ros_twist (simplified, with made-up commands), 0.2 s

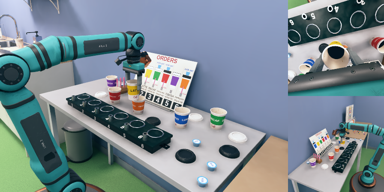R 440 145 189, 0 -1 -100, -39 92 -1, 69. Base. Camera 60 -871 572, 37 85 -37, 92 -39 2

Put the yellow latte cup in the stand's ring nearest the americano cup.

twist: {linear: {x: -0.160, y: 0.182, z: -0.020}, angular: {x: 0.00, y: 0.00, z: 0.00}}
gripper: {position: 0.065}
cmd_vel: {linear: {x: 0.000, y: 0.000}, angular: {z: 0.00}}
